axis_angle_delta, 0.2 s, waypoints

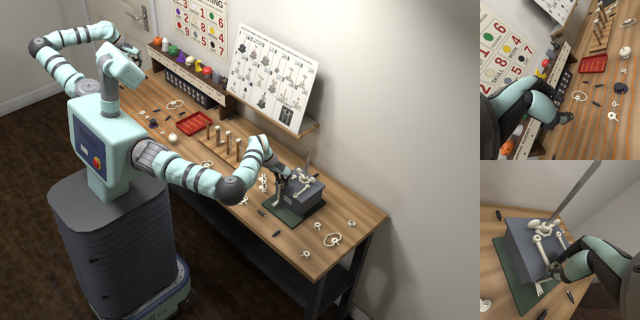R 463 -471 129, 6 4 -100, 44 -90 -1, 5, tips 14 27 105, 13 52 105, 6 37 54. L 404 424 250, 0 -1 -100, -82 57 0, 14, tips 13 -21 105, 13 -58 106, 6 -37 62. Base. Camera -503 -1279 1409, 50 54 -68, 74 -67 1

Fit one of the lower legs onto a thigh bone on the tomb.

right position: 0.0 0.0 -0.4; gripper: 0.0; thumb: 0.1 0.8 -0.2; index: 0.1 -0.6 -0.2; middle: 0.0 0.0 0.0
left position: 0.0 0.0 0.0; rotation: -1.00 -0.02 0.01 0.1; gripper: 1.4; thumb: 0.0 0.0 0.0; index: 0.0 0.0 0.0; middle: 0.0 0.0 0.0
